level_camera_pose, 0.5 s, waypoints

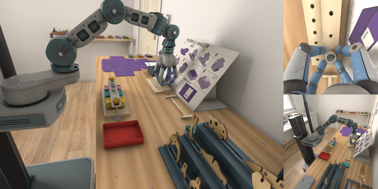R 144 336 825, 0 100 0, 87 -1 -50, 38, tips 0 -28 157, 29 0 157, 0 28 157, -28 0 157. Base. Camera 1186, 2 46 89, 100 -5 0
R536584456500600500587499450038t500500500i500500500m500500500r500500500 B500500500

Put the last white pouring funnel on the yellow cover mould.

R536584457500600500587499450024t500508500i493500500m500494500r507500500
